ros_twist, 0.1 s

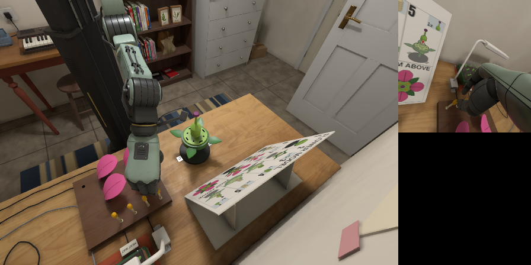R 442 -569 962, 1 -5 -100, 17 -98 5, 5, tips 20 39 147, 21 73 149, 8 52 89, -13 48 79. Base. Camera 591 -754 1470, -10 62 -78, 98 21 4

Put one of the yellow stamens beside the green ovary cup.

twist: {linear: {x: 0.000, y: 0.000, z: -0.070}, angular: {x: 0.00, y: 0.00, z: 0.00}}
gripper: {position: 0.002}
thumb: {thumb_x: 0.001, thumb_y: 0.056, thumb_z: -0.011}
index: {index_x: 0.008, index_y: -0.054, index_z: -0.009}
middle: {middle_x: 0.000, middle_y: 0.001, middle_z: -0.021}
ring: {ring_x: 0.000, ring_y: 0.006, ring_z: -0.012}
cmd_vel: {linear: {x: 0.000, y: 0.000}, angular: {z: 0.00}}
